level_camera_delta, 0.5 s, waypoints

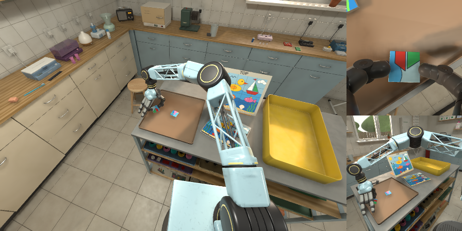R -134 802 714, 7 97 -24, -84 -8 -54, 41, tips 0 -33 158, 30 117 164, 0 32 161, -30 117 163. Base. Camera 844, 0 78 63, 100 0 0

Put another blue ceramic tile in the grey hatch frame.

R627485455500567502485t500501500i500502498m500497499r500502498 B500500500
